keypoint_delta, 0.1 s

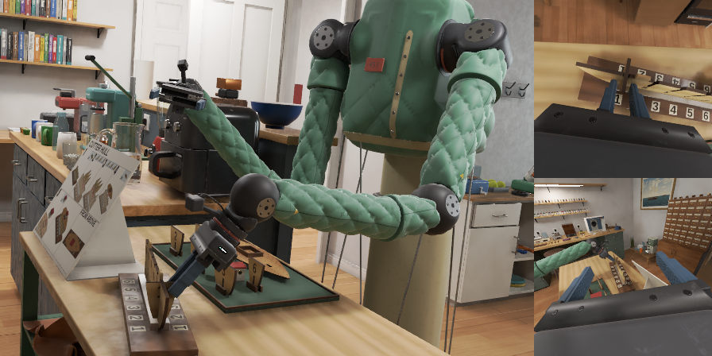R -230 71 1612, -2 7 -100, -99 -15 1, 110. L -129 369 1051, -60 78 -17, -28 0 96, 22. Base. Camera 466, 1 15 99, 100 -9 0

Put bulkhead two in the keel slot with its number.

R500500500 L499493500
